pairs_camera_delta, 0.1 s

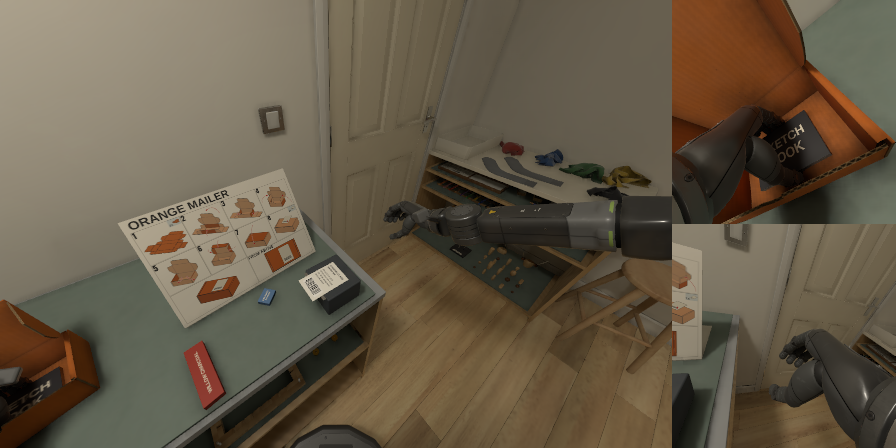R 164 9 671, -46 51 73, -12 -85 52, 44, tips 15 17 124, 21 77 126, 4 76 125, -12 77 121, -28 79 109. L -631 365 449, -2 76 65, 74 45 -50, 82, tips 15 -1 125, 21 -98 127, 4 -97 125, -13 -97 122, -27 -95 107. Base. Head 0 38. Camera 1397, 0 -76 -64

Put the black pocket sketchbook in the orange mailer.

R: position x=+0 y=+0 z=+0 grip=+1 thumb thumb_x=+0 thumb_y=+0 thumb_z=+0 index index_x=+0 index_y=+0 index_z=+0 middle middle_x=+0 middle_y=+0 middle_z=+0 little little_x=+0 little_y=+0 little_z=+0 | L: position x=+0 y=+0 z=+1 rotation rx=+0.0 ry=-0.1 rz=+0.0 grip=+2 thumb thumb_x=+0 thumb_y=+0 thumb_z=+0 index index_x=+0 index_y=-1 index_z=+0 middle middle_x=+0 middle_y=-2 middle_z=+0 ring ring_x=+0 ring_y=-2 ring_z=+0 little little_x=+0 little_y=-2 little_z=-1 | base forward=+0 left=+0 turn_left=+0.0 | head pan=-0.1 tilt=+0.0
